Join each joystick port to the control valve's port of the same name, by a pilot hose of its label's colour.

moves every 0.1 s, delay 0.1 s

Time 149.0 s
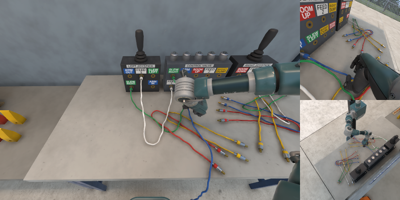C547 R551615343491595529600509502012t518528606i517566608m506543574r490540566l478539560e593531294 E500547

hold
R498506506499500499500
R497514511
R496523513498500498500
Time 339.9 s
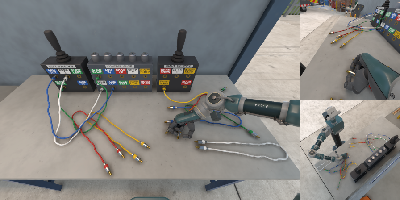C547 R532626310486588455405501532011t517528606i517565607m506543574r490540566l479539560e613549274 E500547

R503508507
R506506511499500499500
R506505511
R504505507
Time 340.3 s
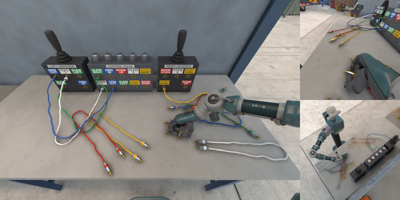C547 R533627313486589456405501532011t517528606i518566607m506543574r490540566l479539560e613550276 E500547

R502506502i499500501
R501507500
R502508500
Rm500501501
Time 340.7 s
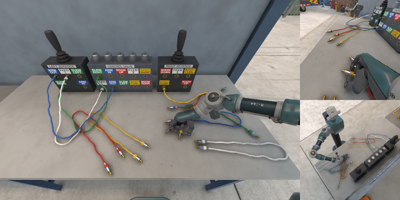C547 R534627316485589456405500532011t517528606i518565607m506543573r490540566l479539560e612550277 E500547

hold
Ri498500502
Rm500500502
hold
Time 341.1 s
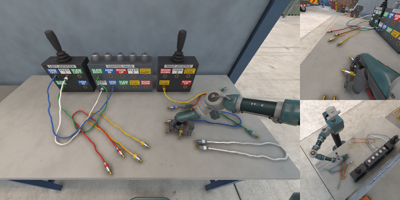C547 R534628316485589457405499532012t517528606i518566607m506544573r490540566l479539560e613550277 E500547

R502509500
hold
R501507500
R500503499r499500500
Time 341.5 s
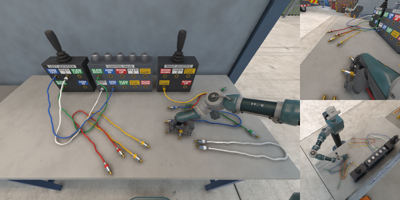C547 R534627316485589457405499532011t517528606i518566608m506543574r490540566l479539560e613550277 E500547

R501500499m500501502
R506500497
R511501495
R514503493m500500499
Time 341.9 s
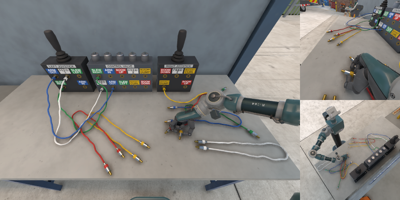C547 R535627315485589456405500532012t517528606i517566609m506544575r490540566l479539560e613550275 E500547

R512505495i499498499
R506507497r501500500
R502508499m500499499
R501508499i499499499
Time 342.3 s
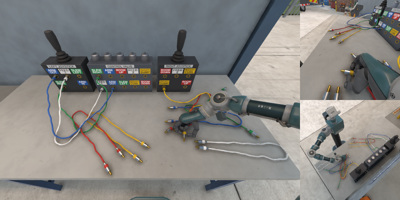C547 R539627314485589457405500532012t517528606i517566609m506544575r490540566l479539560e615550272 E500547

R501508499l500499500
Ri499500499r500501500
hold
R501506498t500504500i500495500
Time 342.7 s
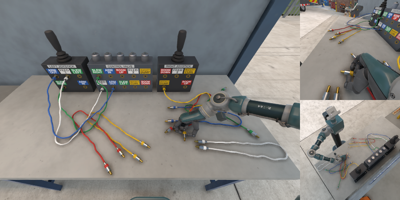C547 R539628314485589457405499532011t517528606i518565608m506543574r491540566l479539560e615551273 E500547

R500501499t500505500r499500500
R499498499
R498497499t500503500i500495500
Ri500495500
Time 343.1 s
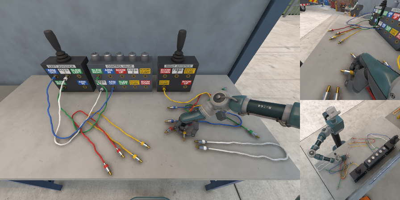C547 R539627314486589456405501532004t517532607i518560608m506543574r490541566l479539560e614550272 E500547

Rt501500500i500499500
Rt501500498i501498498l500501499
Rt501503497i501496496m500500497r500500497l501500498
Rt500504497i501495497l501500497
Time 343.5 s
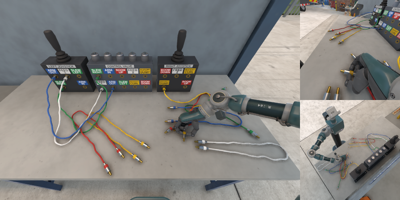C547 R538627313486588455405502532004t518532606i518559608m506543574r490540566l479539559e614550272 E500547

R499500498t500505498i501494497m500500497r500500497l501500497
R497500495500498500500m500500497r500500497
R495500492500496500500m500500497r500500497l501500497
R493500490500495500500m500500497
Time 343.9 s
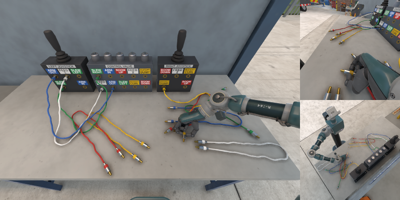C547 R538627312487588455405502531003t518533606i518559608m506543570r490540562l479539556e614550272 E500547

R493499489500494500500m500500497r500501497l500500498
R493499490500495500500m500500497l500500498
R495500492500496500500
R497500495m500501497r500501497l500501498
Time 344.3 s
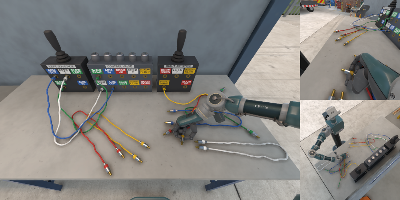C547 R535627309490588454403501524003t518533607i519559608m506543566r490541559l479539553e614550273 E500547

hold
hold
hold
Rm500501499r500501499l500501499
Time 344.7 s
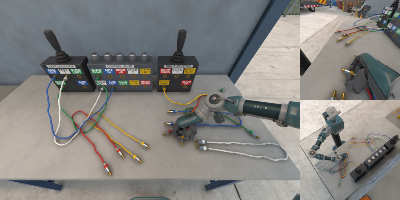C547 R535627308491588454403501522004t518533607i519559608m506544563r490542557l478540552e613550274 E500547

hold
Rt500503498i501496498l500501500
R499501497t500501499i500499499m500499501l500500501
R498503495t500499500i500501500r500499501l500499501
R498503496t500498500i500502500
R499504497t500497500i500502500
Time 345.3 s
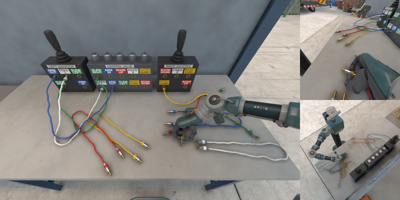C547 R535627307491588454403501522004t518532607i519559608m506544563r490542556l478540552e614550273 E500547

R500507498t500497500i499503500
R500508499t500496500i499504500
Rt500498500
hold
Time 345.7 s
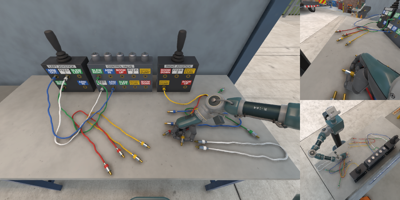C547 R535628308490589455403500522010t518528607i518563608m506544563r490541557l478540552e614550274 E500547

hold
R501507498498500499500m501501501
R501504499495500504500
R502500500493500509500
R502500501494500508500
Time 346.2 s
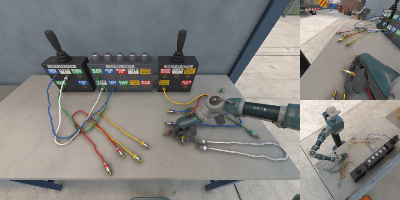C547 R535627308486587453403496522011t518528607i518564608m507544563r490542557l478540552e614551274 E500547

Rm500501500
Rr500500499
hold
R499500498
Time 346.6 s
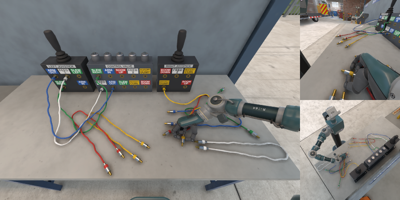C547 R535627308481584450403492522012t518528607i518564608m507545564r490542557l478540552e614553273 E500547

Rt499504500i500496500m500499511r500499510l501499508
Rt500505500i501495500
Rt500505500i501495500
Ri501495500
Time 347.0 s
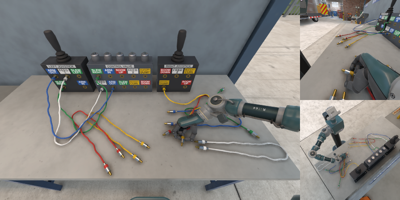C547 R535627307481584449403492522006t518531607i518561608m507544573r490540564l479539559e614553273 E500547

Rt500502500i501495500
Rt500499499i500498499
Rt501513493i502486492m500499498r500500499l500500498
Rt503525484i505477483m500500497r500500497
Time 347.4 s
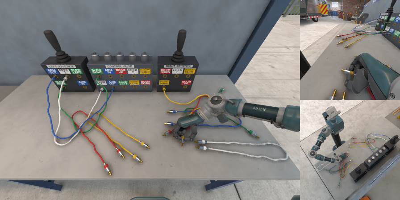C547 R535627308481584450403492522004t518531607i519558608m507544574r490540566l479539559e614553273 E500547

Rt504530479i505473478l501500497
Rt505531477m500500497r500500497
Rm500500497r500500497l501501497
Rt505531475m500500497
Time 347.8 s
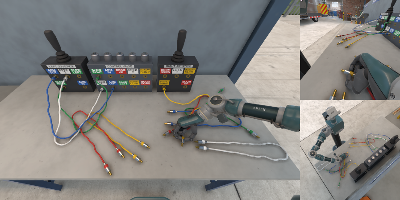C547 R535627307482584449403492522004t517532609i519557607m507544571r490540562l479539556e614553273 E500547

Rm500500497r500500497l500500498
Rm500500497r500500497l500500498
hold
R499499499t504527479i505477483m500500497r500501497l500501498
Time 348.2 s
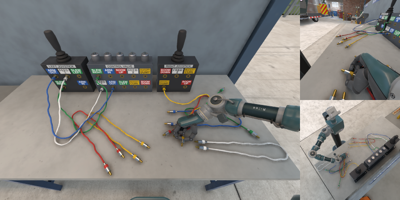C547 R535627307482584449403492522003t517532609i519557607m507544567r491540559l479540553e614553273 E500547

R499497499t503524482i504479486m500500497
R499493500500499499500t503522484i504481488
R500488500500498499500t503521484i503482488m500501498r499501499l500501499
R500483501501496498500t503520486i503483489
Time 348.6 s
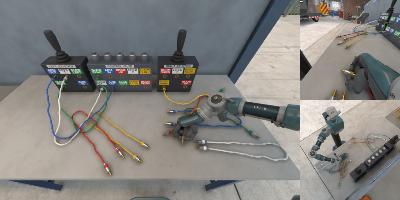C547 R535625308483584449403493521003t517532609i519557608m507544564r491541557l479540552e614553273 E500547

R500481502502493497500t503519486r499501499l500501499
R499482503502492496500t503519487r500502499
R499484502502493496500t503518487i503484489
R499488501501495497500i502484490r500501500
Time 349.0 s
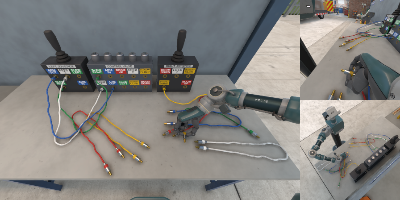C547 R536618309491586450401497512004t517532609i519557608m507545563r490543556l478542551e613549275 E500547

R499492500t502518488
R499496500500499500500
hold
hold
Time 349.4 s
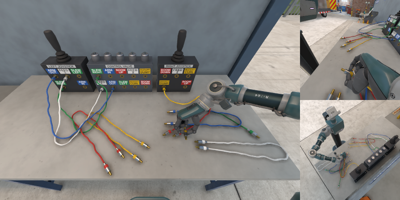C547 R536615309494586450400498509004t518532609i520556608m507545563r490543556l478542551e612547276 E500547

hold
hold
R498500496501500500500e501496498
R497500491502499500500
R495502484503498499500
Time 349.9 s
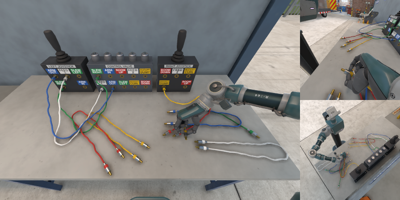C547 R536616309494587450400498509004t518532609i520556608m507545563r490543556l478542551e612547276 E500547

R493505479503498499500
R492509476504498500500
R491514476504498500500
R493518480503498500500
